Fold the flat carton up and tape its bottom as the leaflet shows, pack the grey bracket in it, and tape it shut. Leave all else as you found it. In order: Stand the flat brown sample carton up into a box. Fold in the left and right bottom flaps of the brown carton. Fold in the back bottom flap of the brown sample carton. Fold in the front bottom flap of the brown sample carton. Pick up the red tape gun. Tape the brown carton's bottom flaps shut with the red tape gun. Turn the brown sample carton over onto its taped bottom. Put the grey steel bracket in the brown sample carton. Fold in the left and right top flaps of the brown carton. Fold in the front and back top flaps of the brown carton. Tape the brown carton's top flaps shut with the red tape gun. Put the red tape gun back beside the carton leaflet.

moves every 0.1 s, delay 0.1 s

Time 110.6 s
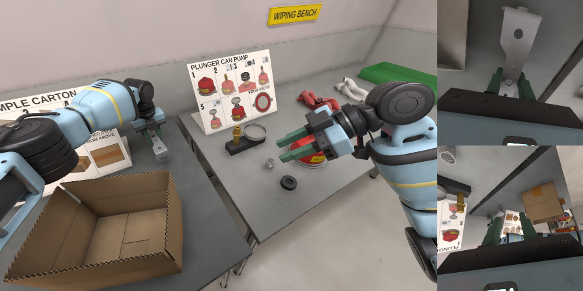C545 R537573322425566508489500401039e608591270 L436617376500600500583500556028e419553301 E500545

L500500500
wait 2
L500479500
L501457499
L504447497
L507451493e491474498
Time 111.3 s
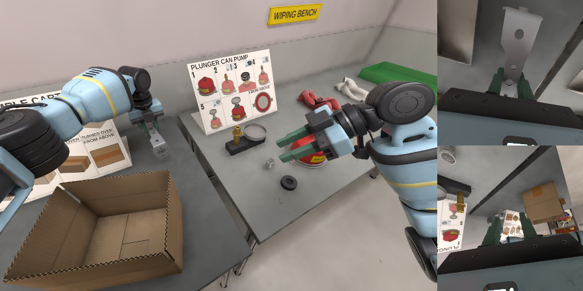C545 R537573321425566508489500401039e609591270 L437605376500600500583500556028e417549301 E500545

L510453490e491474497
L514454487e492476497
L516455485e493478496
L518457483e496479497
L520458482500499500500e498480497
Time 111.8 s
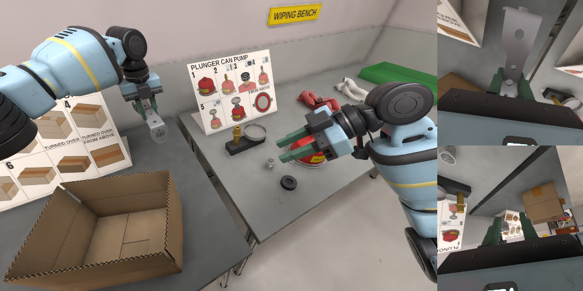C545 R537573322425566508489500401039e608591270 L443580369500600500583500556028e412536300 E500545

L521462481500497500500e499482497
L524469478499493500500e499485496
L527476475500489500500e499489498
L530486472500484500500e499491498
L533494470500480500500
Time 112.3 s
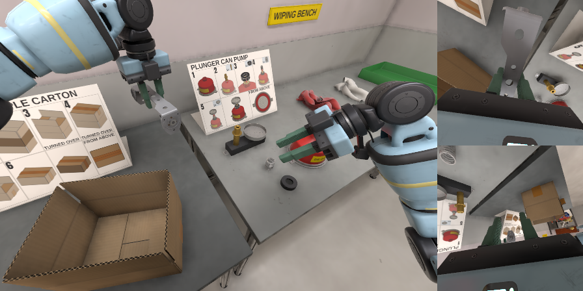C545 R537573321425566508489500401039e608591270 L457563356499600500574500567028e410526298 E500545

L535497468500477500500
L537502466500476499500
L537502466500475499500
L537502466500475500500
L537502466500475500500e515493503
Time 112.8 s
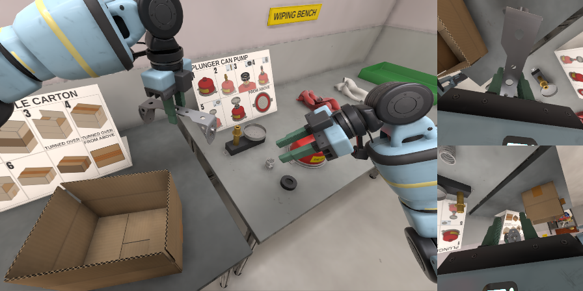C545 R537573322425566508489500401039e608591270 L476563338500600500537500593028e412525298 E500545

L535502468500477500500e514493502
L521501481500485500500e511496502
L507500494e504500501
hold
hold
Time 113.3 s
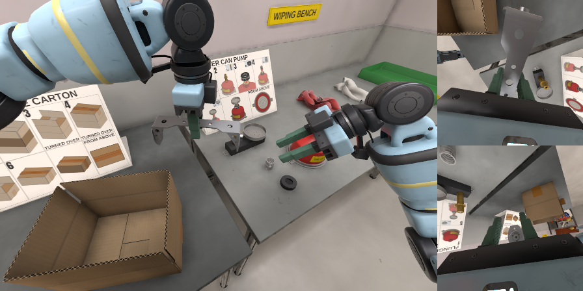C545 R536573322425566508489500401039e608591270 L488564328500600500511500599028e417523299 E500545

R500501500 L500500500
L501501500
R500502500e500496494 L500501500499500500500e500495498
Re500492490 L500500500e500491496
Re499489487 Le500488494
